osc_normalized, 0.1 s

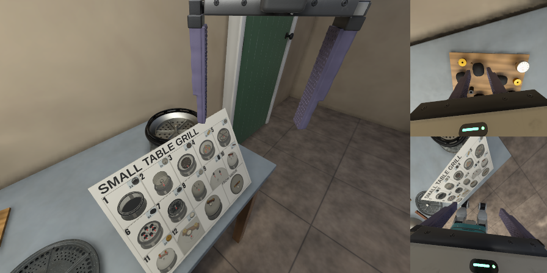R 371 -35 418, 0 0 -100, 0 -100 0, 128. L 238 786 58, 0 0 -100, 72 -69 0, 48. Base. Camera 155 9 551, 77 8 -63, 10 -99 0

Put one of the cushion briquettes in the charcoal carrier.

[0.000, 0.000, 0.000, 0.000, 0.000, 0.000, -1.00, -0.001, -0.002, -0.060, 0.000, 0.000, 0.000, 0.25, 0.000, 0.000, 0.000]
